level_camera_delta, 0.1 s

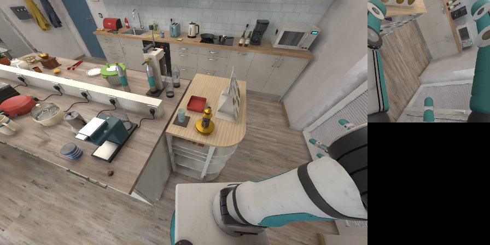R 602 408 254, 6 29 95, 99 -13 -2, 158, tips 0 -90 147, 85 -28 147, 53 73 147, -53 73 147, -85 -28 147. Base. Camera 778, 0 76 65, 100 0 0

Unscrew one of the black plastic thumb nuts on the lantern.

R499500499500500500500 B526478500
